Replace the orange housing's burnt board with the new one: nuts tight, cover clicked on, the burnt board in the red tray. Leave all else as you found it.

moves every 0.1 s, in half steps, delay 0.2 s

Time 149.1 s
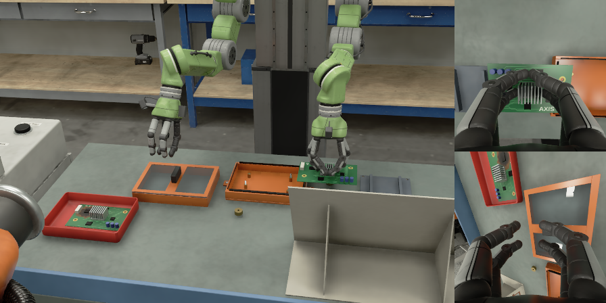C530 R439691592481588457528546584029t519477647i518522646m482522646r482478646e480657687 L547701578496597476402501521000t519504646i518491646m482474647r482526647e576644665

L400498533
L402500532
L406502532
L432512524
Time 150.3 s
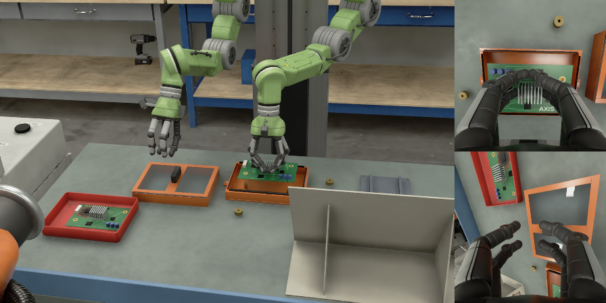C530 R439691592481588457528546584029t519477647i518522646m482522646r482478646e480657687 L512705588495597476402500521000t519504646i518491646m482474647r482526647e566643661

L503498501
hold
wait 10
L501512502
L498524501
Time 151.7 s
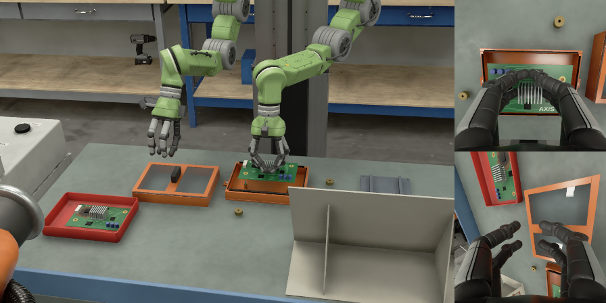C530 R439691592481588457528546584029t519477647i518522646m482522646r482478646e480657687 L512705588495597476402500521000t519504646i518491646m482474647r482526647e566643661

L498526501
L498518501500500500500
L501518502
L501516502
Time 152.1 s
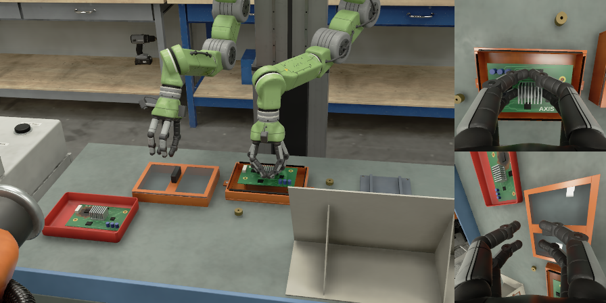C530 R439691592481588457528546584029t519477647i518522646m482522646r482478646e480657687 L512710588495597477402500521000t519504646i518491646m482474647r482526647e566645660

L502516503
L502512503
L501506502
hold
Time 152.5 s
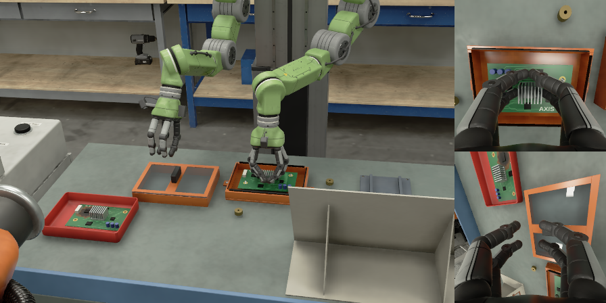C530 R439691592481588457528546584029t519477647i518522646m482522646r482478646e480657687 L512713588495597477402500521000t519504646i518491646m482474647r482526647e566646660

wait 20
Lt500499499
Lt500506500i500497500m500503499r500497499
Lt500520501i500484501m500498500r500502500
Lt500524500i500475501m500494500r500506500
Lt500525500i500477500m500494500r500507500
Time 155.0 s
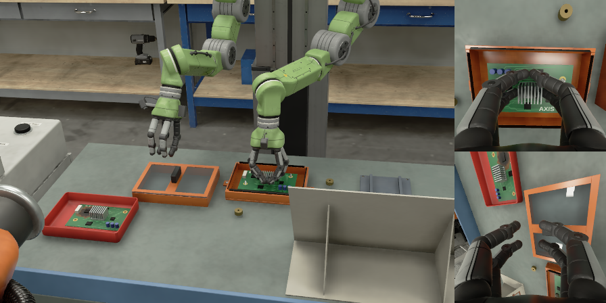C530 R439691592481588457528546584029t519477647i518522646m482522646r482478646e480657687 L512714588495597476402500521007t519510646i518488646m482473647r482527647e566646660

Lm500495500
Lt500507500i500495499r500503500
Li500499500r500501500
L503498501
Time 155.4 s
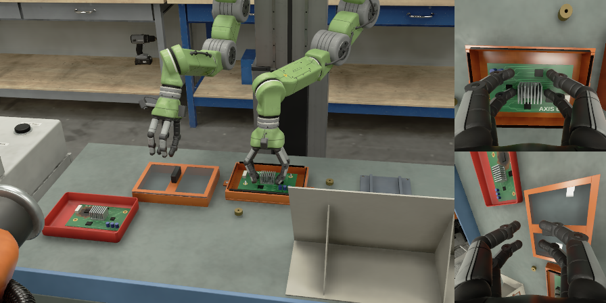C530 R439691592481588457528546584029t519477647i518522646m482522646r482478646e480657687 L512714588495597476402500521053t519534647i518466647m482467647r482533647e566646660

L503480501t500499500
L504458502t500498500i500502500m500502500r500498500
L522438505508500497500t500492500i500508500m500508500r500492500
L546434509517500496500t500494500i500505500m500504500r500496500
L571450511526500495500t500492498i500513497m500512497r500488497e511474488
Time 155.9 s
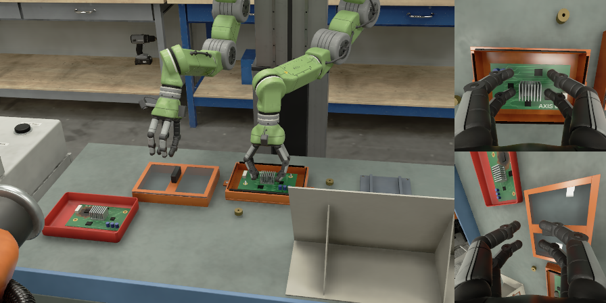C530 R439691592481588457528546584029t519477647i518522646m482522646r482478646e480657687 L512708588495597477402500521051t519533647i518467647m482468647r482533647e567643661

L592478514533500493500t500499500i500502500m500501500r500498500e515482483
L601496513537500491500t500496500i500505500m500504500r500496500
Re498512497 L602502515538500490500r500499501
L603500517538500490500t500499500i500503500
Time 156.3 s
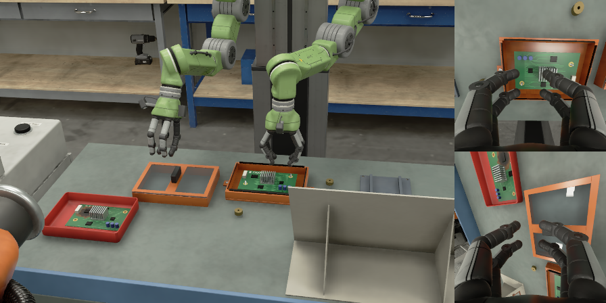C530 R439691592481588457528547584029t519477647i518522646m482522646r482478646e480656687 L528699591498600496402499521035t519526646i518475646m482476646r482524646e570639658

L601500516537500491500t500486496i500521493m500521493r500479493
L595516515535500492500t500499500i500501500m500501500r500499500
L584538515532500491500t500493499i500509498m500509498r500491498
L554550510520500494500t500506502i500490503m500490503r500510503
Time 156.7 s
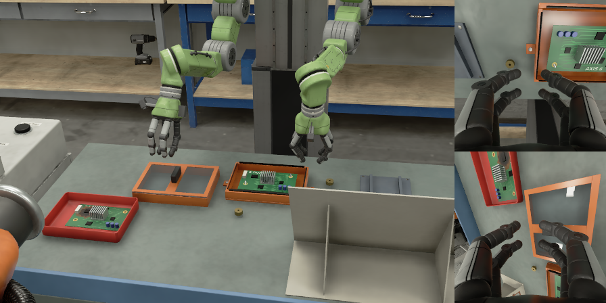C530 R439691592481588457528547584029t519477647i518522646m482522646r482478646e480658687 L551701595505597525402499521013t519517644i518487643m482487643r482513643e573635652

L519548504r500507502
L502532503m500493502
hold
hold
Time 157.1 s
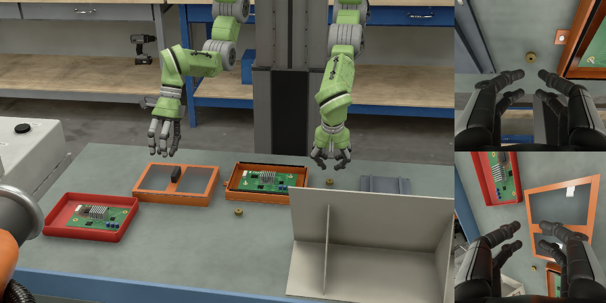C530 R439691592481588457528546584029t519477647i518522646m482522646r482478646e480658687 L558710596507594534402500521026t519522646i518480646m482479646r482521646e574638648

hold
L502512499
L502524499
L500530500
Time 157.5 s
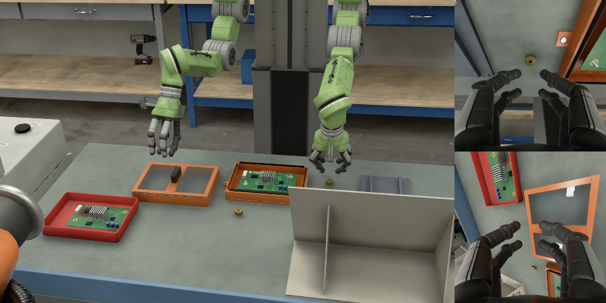C530 R439691592481588457528547584029t519477647i518522646m482522646r482478646e480658687 L558711596507594533402500521029t519522646i518478646m482478646r482522646e574638648

L500528500500500500500
L501526502
L501522502
L502514503
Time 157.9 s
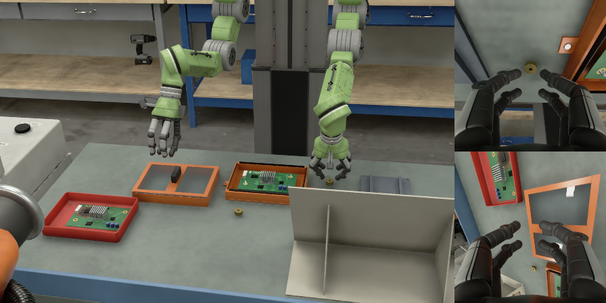C530 R439691592481588457528546584029t519477647i518522646m482522646r482478646e480658687 L558717595507594534402500521029t519522646i518478646m482478646r482522646e573641647

hold
hold
Lt500498500i500502500m500502500r500498500
Lt500496500i500504500m500505500r500495500
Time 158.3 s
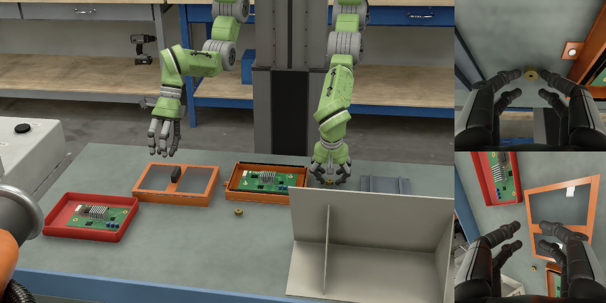C530 R439691592481588457528546584029t519477647i518522646m482522646r482478646e480658687 L558720596507594533402500521029t519522646i518478646m482478646r482522646e573642647

Lt500496500
Lt500496500i500504500m500505500r500495500
Lt500496500i500504500m500504500r500495500
Lt500498500i500501500m500501500r500499500
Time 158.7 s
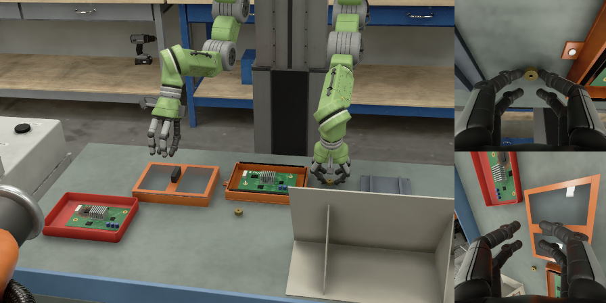C530 R439691592481588457528546584029t519477647i518522646m482522646r482478646e480658687 L558720596507594533402500521021t519518646i518482646m482482646r482518646e573642647

Lt500489496i500516494m500516494r500484494
Lt500478489i500532483m500531483r500470483
Lt500473485i500539477m500536477r500464477
Lt500476487i500534480m500524485r500476485
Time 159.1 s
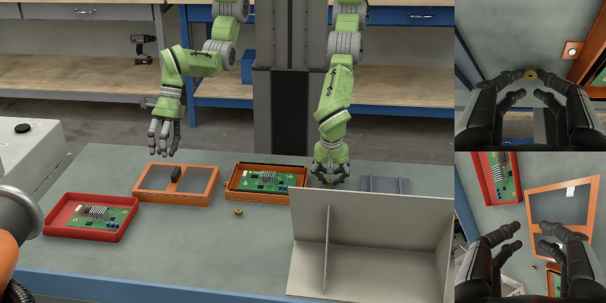C530 R439691592481588457528546584029t519477647i518522646m482522646r482478646e480658687 L558720596507594533402500521016t519516646i518484646m482494642r482506642e573642647

Lt499476488i500533482m500522487r500478487
Lt499478489i500532483m500521488r500479488
Lt500478490r500479489
L499496503t500479490i500531484m500520489r500480489
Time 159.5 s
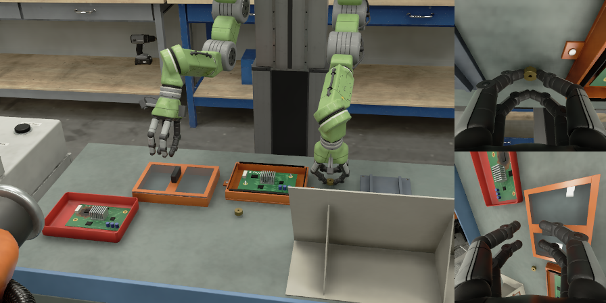C530 R439691592481588457528546584029t519477647i518522646m482522646r482478646e480658687 L558720596507594533402500521015t518515645i518484646m482495642r482505642e573642647

L499484503
L498470501t500479490i500530485m500519489r500481489
L494444502t500480491i500529486m500518490r500482490
L482426505i500528486
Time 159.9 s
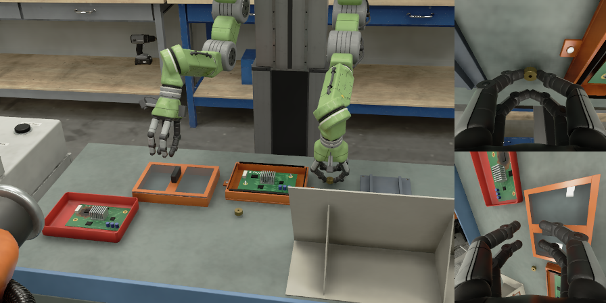C530 R439691592481588457528546584029t519477647i518522646m482522646r482478646e480658687 L558717596507594533402500521015t518515646i518484646m482495642r482505642e573640648

Re499498498 L449440509t500481492i500528487m500517491r500483491e483472499
L415468516i500527487
L398488518t500482492m500516492r500484492
L399498517i500526488m500515492r500485492
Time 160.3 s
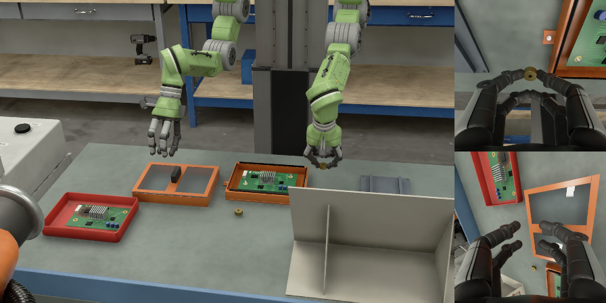C530 R439691592481588457528547584029t519477647i518522646m482522646r482478646e480657687 L548705597507594533402500521015t518515646i518484646m482495642r482505642e570635648

L423510514t500484493i500524489m500514493r500487493
L454518510i500523490m500513494r500488494
L480514506t500485494i499522491m500512495
Li499521491m500511495r500489495
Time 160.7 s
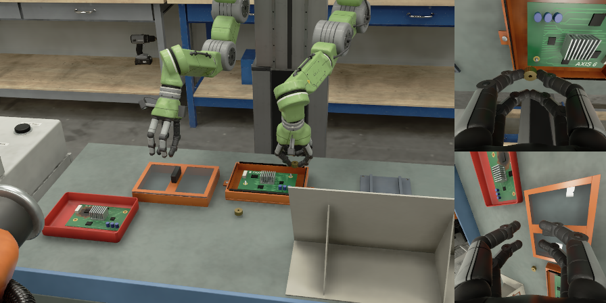C530 R439691592481588457528546584029t519477647i518522646m482522646r482478646e480657687 L530708600508594534402501521015t518515646i518484646m482494643r482505643e563634645

Lt500486494i499521491r500490495
Lt500487495i499520492m500510495r500491496
L501500502t500488495i499518493m500508496r500492496
L501510502r500493497
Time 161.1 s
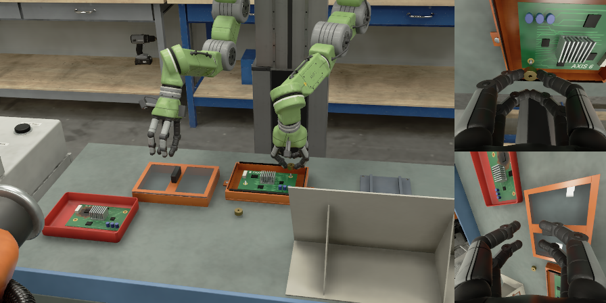C530 R439691592481588457528546584029t519477647i518522646m482522646r482478646e480657687 L530708600507594533402500521016t518516646i518484646m482494643r482506643e563634645

L501518502t500489496i499516494m500507497
L501518502i499516494m500506497r500494497
L501514502i499516494
L502512503t500489496i499515495r500495498
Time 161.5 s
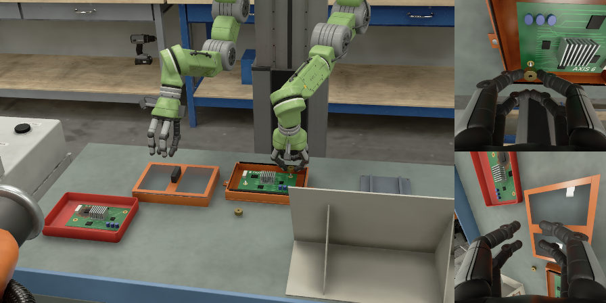C530 R439691592481588457528546584029t519477647i518522646m482522646r482478646e480657687 L530711600507594534402500521016t518516646i518484646m482494643r482506643e563635645

L502512503t500490496i499514495m500505498
Li499514495
Lt500491496i499514495m500504498r500496498
L504500502500510500500i499513495m500503498
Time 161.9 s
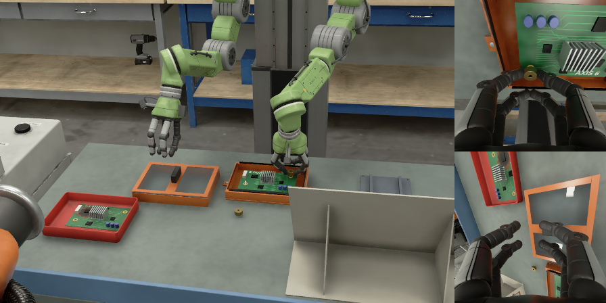C530 R439691592481588457528546584029t519477647i518522646m482522646r482478646e480657687 L530713600507594533402500521016t518516646i518484646m482494643r482506643e563636645

L504500502500524500500t500491497i499513496m500503499r500497499
L506500501500542500500i499514495m500504498r500496498
L507500500498560501500t500488495i499517493m500508496r500493496
L508500497500582500500i499517494m500507497r500493497
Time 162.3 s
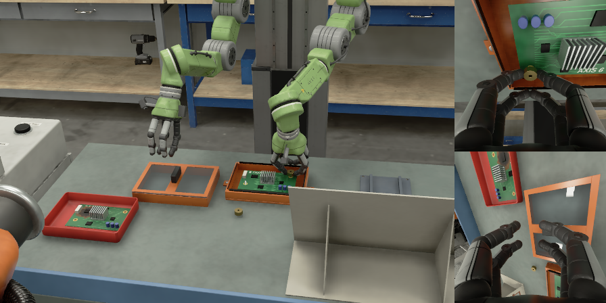C530 R439691592481588457528546584029t519477647i518522646m482522646r482478646e480657687 L531713600513594532407500537016t519516646i518484646m482493643r482506643e562637645

L509500496500598500500t500489496i499515494r500494498
L508498495500602500500i499516494r500494498
L507500493500604500500i499516493r500494497
L505500492500604500500i499515494m500506497
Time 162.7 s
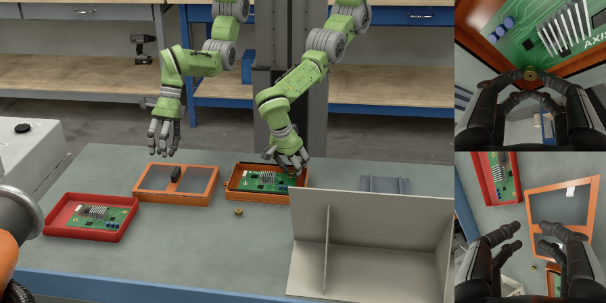C530 R439691592481588457528546584029t519477647i518522646m482522646r482478646e480657687 L533713598529594517449500586016t519516646i518484646m482494643r482506643e560641649

L505500492500604500500t500490496i499514495m500504498r500496498
L502500492500606500500t500491496i499513495
L499500491500606500500i499512496m500503499r500497499
L497500492500604500500i499513496
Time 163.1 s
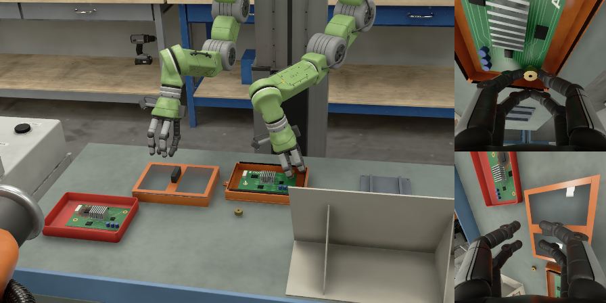C530 R439691592481588457528546584029t519477647i518522646m482522646r482478646e480657687 L533713596533594492524500597016t519516646i518484646m482494643r482506643e564649658

L496500493500606500500t500489496i499515494m500506497r500494497
L495500496500606500500t500488495i499517493m500508496r500492496
L495500496498604501500i499517493
L493500497498604501500i499517493r500493497
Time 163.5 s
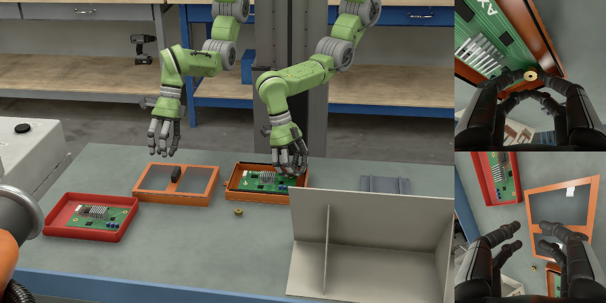C530 R439691592481588457528546584029t519477647i518522646m482522646r482478646e480657687 L531713593515594470589500545016t519516646i518484646m482494643r482506643e572655668

L491500501499606498500i499518493
L492500503499606498500i499518492m500508496r500492496
L492500503500606500500i499519492
L492500505500606500500i499519492
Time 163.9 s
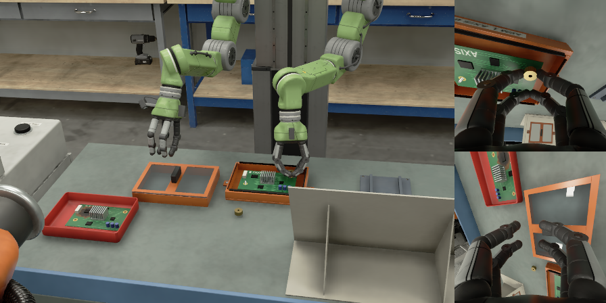C530 R439691592481588457528546584029t519477647i518522646m482522646r482478646e480657687 L528713593490594467596500471016t519516646i518484646m482494643r482506643e579657675

L493500507500606500500t500488495i499519492m500509496
L495500508500604500500i499519492r500491496
L497500509500606500500t499487495i499519492
L498500511500606500500i499520492
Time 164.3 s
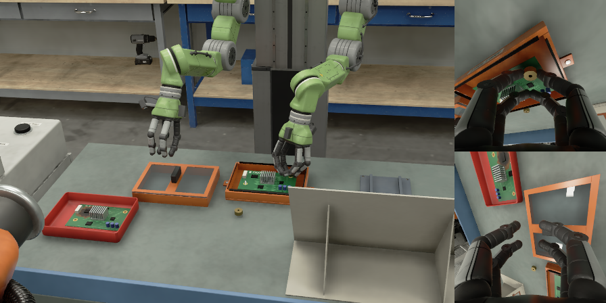C530 R439691592481588457528546584029t519477647i518522646m482522646r482478646e480657687 L526713594470594483549500413016t519516646i518484646m482494643r482506643e580658675

L499500510500606500500i499519492
L500500512500606500500
L503500512500604500500t500488495i499519492r500492496
L504500509500596500500i499518493m500508497
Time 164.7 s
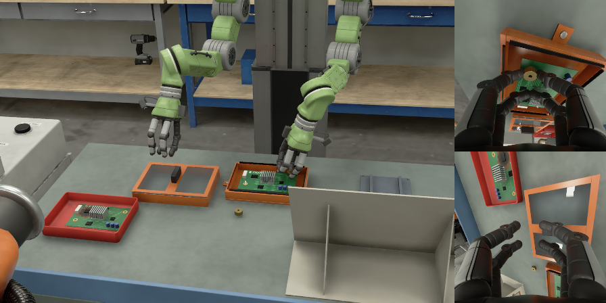C530 R439691592481588457528546584029t519477647i518522646m482522646r482478646e480657687 L526714597466594505484499401016t518516646i518484646m482494643r482506643e576658665

L505498508502582499500t500488496i499517493r500493497
L504498507502562499500i499517493m500507497
L503500505500544500500t500489496i499517493
L502498503500524500500t500490496i498515494m500506498r500495498
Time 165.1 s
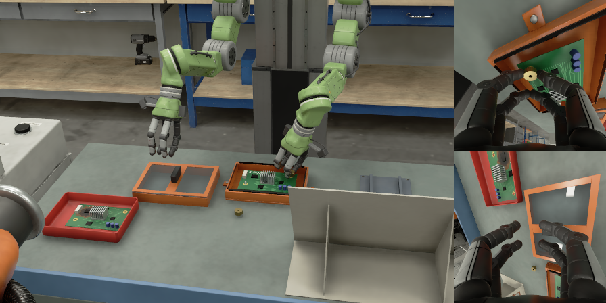C530 R439691592481588457528546584029t519477647i518522646m482522646r482478646e480657687 L527714599475594524431500428016t518516647i518484646m482494643r482506643e572655655

Lt500491497i498513495m500504499r500496499
L501500502t500492497i498512495m500502499r500498499
Lt500493497i498511496m500501499r500499499
Lt500494498i498509497m500500499r500500499
Li498509497r500501500
Lt500492497i498512496m500503499r500497499
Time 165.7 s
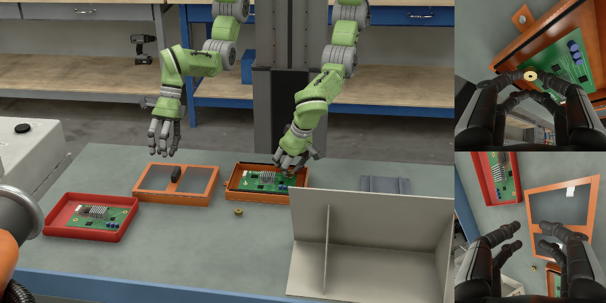C530 R439691592481588457528546584029t519477647i518522646m482522646r482478646e480657687 L527714599478594526424500436016t518516646i518484646m482494643r482507643e571655654

L499502503t500489496i498516494m500506498r500493498
Li498517494m500507497r500492497
Li498516494
Lt500491496i498515494m500505497r500495497
Lt500492497i498513495m500504498r500497498
L501500502t500496498i499507497m500502499r500498499
L501498502t500500501i500501500m500500501r500500501
Lt500501500i500499500m500499500r500501500
L501496502t500501500i500499500m500498500r500501500
L501492502t500502500i500498500m500498500r500502500
L501486502t500503500i500497500m500497500r500503500
L501480502502494499500t500506500i500494500m500490502r500510502
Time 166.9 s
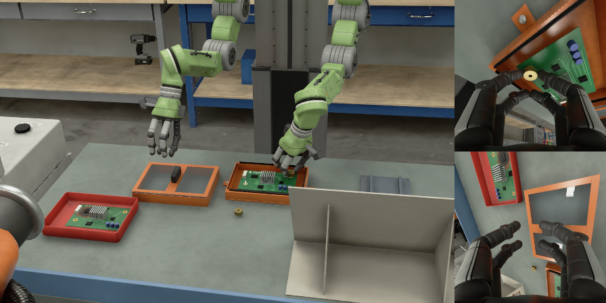C530 R439691592481588457528546584029t519477647i518522646m482522646r482478646e480657687 L527713599478594526424500435021t518518647i518481647m482492644r482508644e571655654

L499478503502486496500t500504500i500496500m500489502r500511502
L501478502505470490500t500502500i500498500m500489502r500510502
L502482503513450482500r500507502
L502488503518428476500m500496501r500504501
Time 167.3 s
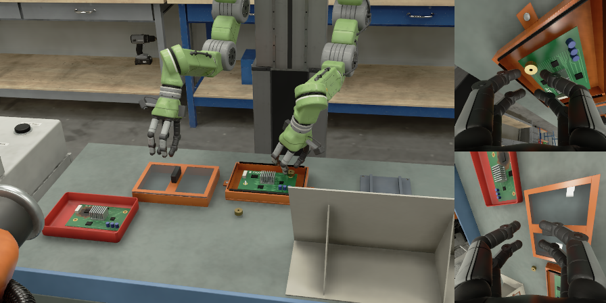C530 R439691592481588457528546584029t519477647i518522646m482522646r482478646e480657687 L527709599478594526432504427030t518523647i518477647m482482645r482518646e571653654

L503492501521408470500
L503496501522396464500
L502498503523394462500r500501500
L502498503521392463500
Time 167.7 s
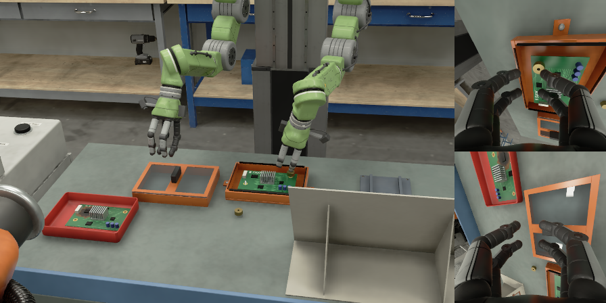C530 R439691592481588457528546584029t519477647i518522646m482522646r482478646e480657687 L528707599482595527491525404030t518523647i518477647m482478646r482522647e570648653

L504498502518392462500
L504500502518392462500
L504500502517392460500
L503498501515390460500
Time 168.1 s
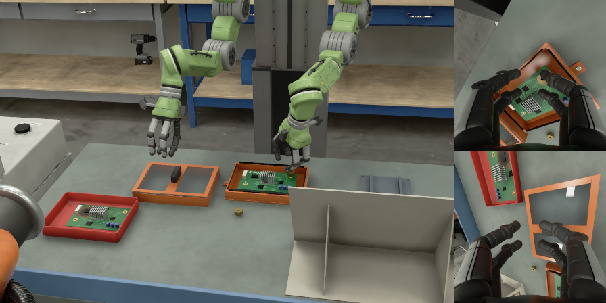C530 R439691592481588457528546584029t519477647i518522646m482522646r482478646e480657687 L528707600486595528568530433030t518523647i518477647m482478646r482522647e569642652

L501498502515390460500
L502498503513392461500
L504498502510392460500
L504498502510392460500e493490493
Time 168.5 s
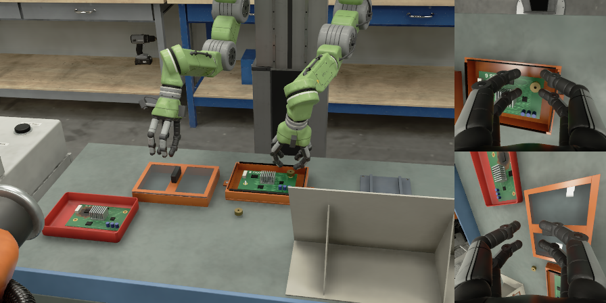C530 R439691592481588457528546584029t519477647i518522646m482522646r482478646e480657687 L528707600491595530600507506030t518523647i518477647m482478646r482523647e568636650

L502498503509392459500
Re499500498 L504500502507390460500e493500493
Re499494498 L503498501505392459500e494504494
L504500502505392459500e495504492
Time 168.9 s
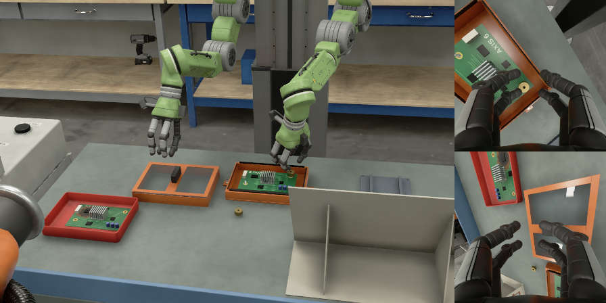C530 R439691592481588457528547584029t519477647i518522646m482522646r482478646e480658687 L529707600496595531563479575030t518523647i518477647m482478646r482523647e566634648

L502498503504392457500e493498493
L502498503501390457500e493498493
Re499498498 L504498502501392457500e494502494
L504500502499392458500e495502492
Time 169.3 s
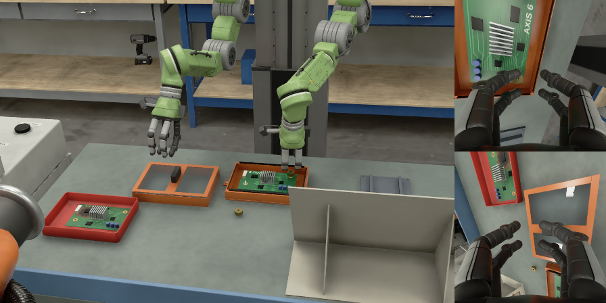C530 R439691592481588457528546584029t519477647i518522646m482522646r482478646e480657687 L529707600501595532483469593030t518523647i518477647m482478646r482523647e565634647

L504502502498392456500e493500493
Re499498498 L504504502497398459500e493504493
L504508502496414464500
L501512502495436474500
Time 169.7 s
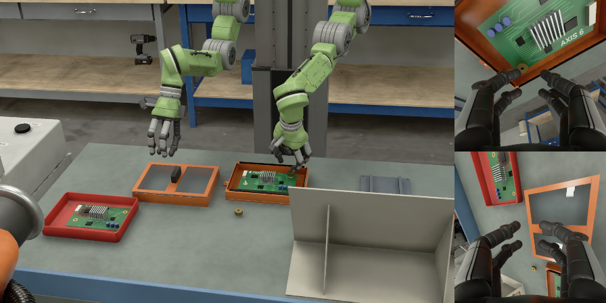C530 R439691592481588457528546584029t519477647i518522646m482522646r482478646e480657687 L530708600505594533416486552030t518523647i518477647m482478646r482523647e564634646

L501516502496460483500
L502520503499478491500
L501518502
L501516502t500494500i500505500m500504500r500495500
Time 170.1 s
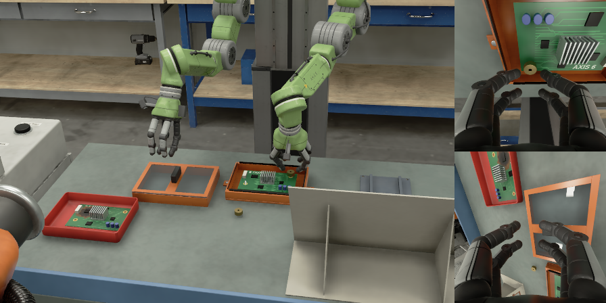C530 R439691592481588457528546584029t519477647i518522646m482522646r482478646e480657687 L530712600507594534402500520030t518523647i518477647m482478646r482523647e563634645

L501510502
Lt500494500i500505500m500505500r500495500
L501500502t500496500i500505500m500505500r500495500
L501500502500506500500t500496498i500505498m500504498r500495498
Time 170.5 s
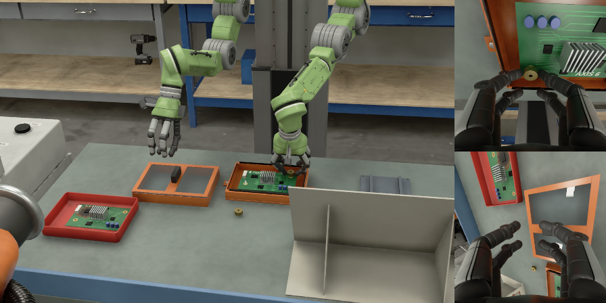C530 R439691592481588457528546584029t519477647i518522646m482522646r482478646e480657687 L530714600507594534402500520020t518517647i518482647m482482646r482518647e563635644

L503500501500516500500t500485494i500520492m500518492r500481492
L506500501500532500500t500476488i500532483m500529484r500470484
L507498500500552500500t500476488i500533482m500527485r500473485
L508498497498572501500i500532483m500520489r500480489
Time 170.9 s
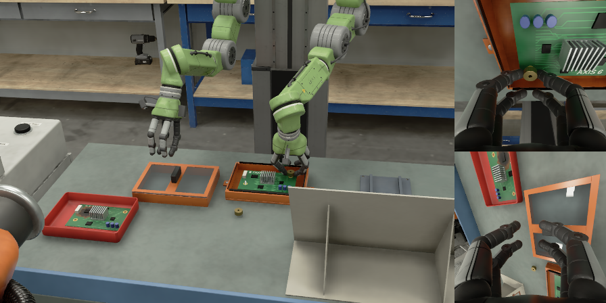C530 R439691592481588457528546584029t519477647i518522646m482522646r482478646e480657687 L531714600512594532407500537015t518515646i518484646m482494641r482505642e562635644

L508498495498590501500t500479490i500528486m500516492r500484492
L508498495500600500500t500481491i500526487m500514493r500486493
L507498493499604498500t500482492i500525489m500513495r500487494
L505500492498604501500t500483493i500523490m500511495r500488495
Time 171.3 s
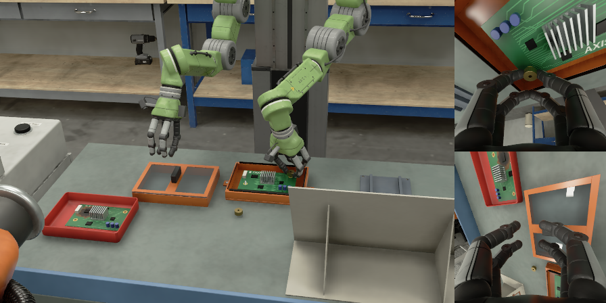C530 R439691592481588457528546584029t519477647i518522646m482522646r482478646e480657687 L533714599527594520441500581015t518515646i518484646m482494642r482505642e560639648

L503498491498606501500i500522490m500511495r500489495
L501498490500606500500t500485494i500521491m500509496r500491495
L499500491500604500500t500486494i500519492m500507497r500493496
L497500492500604500500t500487495i500517493m500505498r500495497
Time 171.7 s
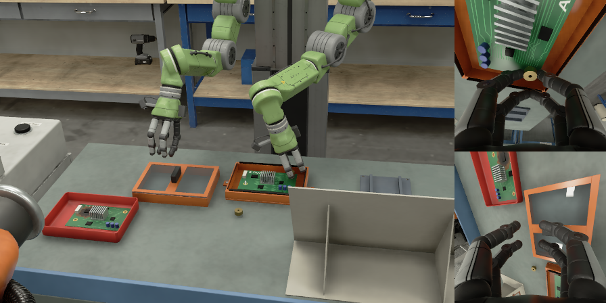C530 R439691592481588457528546584029t519477647i518522646m482522646r482478646e480657687 L533714596534594495514500599015t519515646i518484646m482494642r482505643e563646657

L496500493500606500500t500488495i500515494m500504498r500496498
L494500494500606500500t500489496m500503499
L492500495500606500500i500514495
L492500498500604500500
